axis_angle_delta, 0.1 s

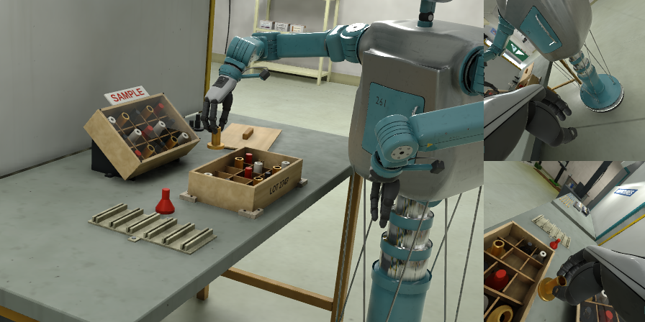R 505 -273 159, 0 0 -100, 94 34 0, 16, tips 16 32 124, 24 64 125, 6 63 125. L 439 303 111, 0 5 -100, 53 85 4, 24, tips 15 -27 124, 24 -66 125, 6 -66 125. Base. Camera 1419 1230 628, -53 -79 -30, -84 53 8

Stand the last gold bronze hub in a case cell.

right position: 1.5 4.3 -0.9; rotation: -0.02 -0.04 1.00 6.6; gripper: 0.1; thumb: 0.1 1.5 -0.5; index: -0.1 -0.7 -0.2; middle: 0.0 -0.7 -0.3
left position: 0.0 0.0 0.0; rotation: -0.95 -0.30 0.10 0.1; gripper: 2.4; thumb: 0.0 -0.1 0.0; index: 0.0 0.1 0.0; middle: 0.0 0.0 0.0
